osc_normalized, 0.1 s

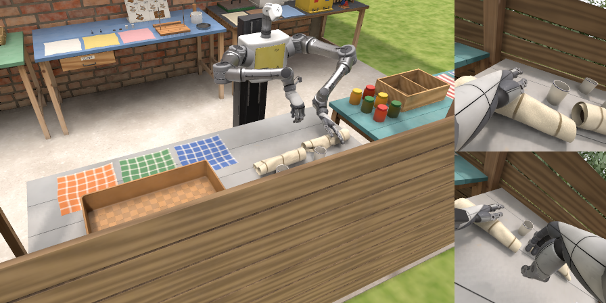R 677 -149 157, 0 0 -100, 100 1 0, 32, tips 15 26 134, 25 75 135, 6 75 135, -11 76 131. L 775 -37 53, 38 -68 -62, -89 -46 -5, 40, tips 30 -104 101, 29 -155 104, 5 -166 110, -18 -156 105. Base. Camera 1966 -1145 1188, -71 33 -62, 42 91 0

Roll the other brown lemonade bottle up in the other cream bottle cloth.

[0.000, 0.000, 0.000, 0.000, 0.000, 0.000, 0.38, 0.000, 0.000, 0.000, 0.000, 0.000, 0.000, 0.000, 0.000, 0.000, 0.000, 0.000, 0.000, 0.018, -0.002, 0.003, 0.000, 0.000, 0.000, 0.23, 0.000, 0.000, 0.000, 0.000, 0.000, 0.000, 0.000, 0.000, 0.000, 0.000, 0.000, 0.000, 0.000, 0.000, 0.000]
